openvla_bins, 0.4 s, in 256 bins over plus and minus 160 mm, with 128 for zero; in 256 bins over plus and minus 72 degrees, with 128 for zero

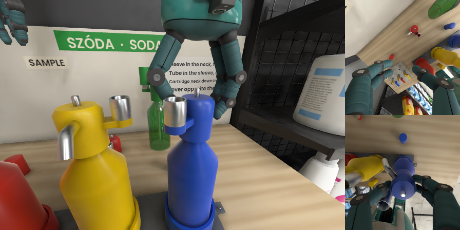R 32 -11 178, -1 93 37, 96 -10 26, 41, tips 0 -29 144, 12 28 146, -12 30 146. L -339 -173 268, 0 93 37, 87 18 -46, 40, tips 0 29 145, 12 -28 146, -12 -28 146. Base. Camera 300, 0 -93 -37

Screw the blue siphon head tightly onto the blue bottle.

128 117 124 128 128 128 91 128 107 134 128 144 131 128 146 132 128 128 128 128 128 128 82 128 128 128 128 128 128 128 128 128 128 128 128
